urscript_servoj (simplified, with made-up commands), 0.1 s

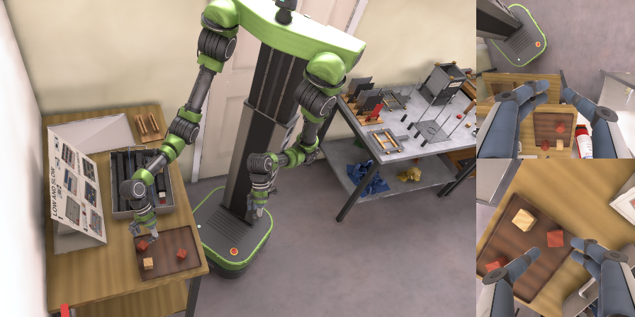R joints -7 28 65 40 -82 87, 661 -76 97, 17 1 -99, 8 -100 0, 46, tips 0 -32 145, 12 31 147, -12 31 147. L joints -14 -21 140 -36 -97 -128, 339 222 201, 0 0 -100, 64 77 0, 21, tips 0 20 146, 12 -18 146, -12 -19 147. Torso joints 753. Base. Camera 1166 472 1484, -60 -27 -76, -56 81 16
right: servoj([-0.1299, 0.4846, 1.1288, 0.6934, -1.4397, 1.5243])
right: rq_move(162)
right: set_thumb([0.000, -0.032, 0.145])
right: set_index([0.012, 0.031, 0.147])
right: set_middle([-0.012, 0.031, 0.147])
left: servoj([-0.2443, -0.3682, 2.4466, -0.6223, -1.6946, -2.2254])
left: rq_move(213)
left: set_thumb([0.000, 0.020, 0.146])
left: set_index([0.012, -0.018, 0.146])
left: set_middle([-0.012, -0.019, 0.147])
set_torso([0.753])
set_base([0.000, 0.000, 0.0000])

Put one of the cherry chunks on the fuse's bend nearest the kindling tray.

right: servoj([-0.1306, 0.4872, 1.0990, 0.6959, -1.4184, 1.5066])
right: rq_move(158)
right: set_thumb([0.000, -0.033, 0.145])
right: set_index([0.012, 0.032, 0.147])
right: set_middle([-0.012, 0.032, 0.146])
left: servoj([-0.2438, -0.3674, 2.4456, -0.6220, -1.6944, -2.2259])
left: set_index([0.012, -0.019, 0.146])
set_base([0.000, 0.000, -0.0001])
